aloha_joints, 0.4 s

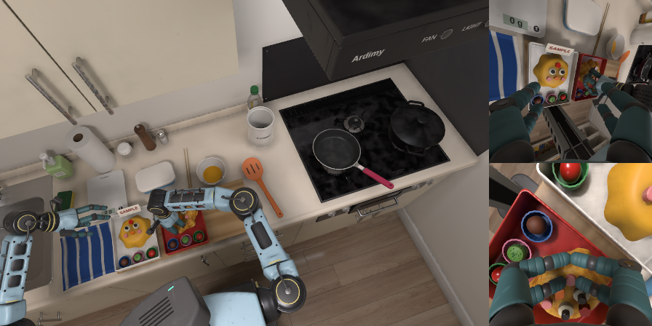R joints 87 0 -99 72 97 -77 31, 448 93 926, -9 11 -99, 77 64 0, 0, tips 19 -7 109, 19 7 108, -19 14 108, -19 -13 109. L joints 87 73 -71 94 -63 89 -55, 482 298 1110, 9 -52 -85, 15 -83 53, 86, tips 19 51 131, 19 -51 131, -19 -51 131, -19 51 131. Torso joints 723. Base. Camera 60 -159 2061, 44 -9 -89, -30 -95 -5
[1.513, 1.273, -1.233, 1.646, -1.097, 1.545, -0.960, 0.77, 0.019, 0.051, 0.131, 0.019, -0.051, 0.131, -0.019, -0.051, 0.131, -0.019, 0.051, 0.131, 1.525, 0.001, -1.725, 1.250, 1.695, -1.336, 0.533, 0.00, 0.019, -0.007, 0.109, 0.019, 0.007, 0.108, -0.019, 0.014, 0.108, -0.019, -0.013, 0.109, 0.723, 0.000, 0.000, 0.000]

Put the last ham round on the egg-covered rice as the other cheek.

[1.513, 1.273, -1.233, 1.646, -1.097, 1.545, -0.961, 0.77, 0.019, 0.052, 0.131, 0.019, -0.052, 0.131, -0.019, -0.051, 0.131, -0.019, 0.051, 0.131, 1.526, 0.001, -1.725, 1.250, 1.695, -1.336, 0.533, 0.20, 0.019, -0.020, 0.110, 0.019, 0.020, 0.109, -0.019, 0.020, 0.109, -0.019, -0.020, 0.109, 0.723, 0.000, 0.000, 0.000]
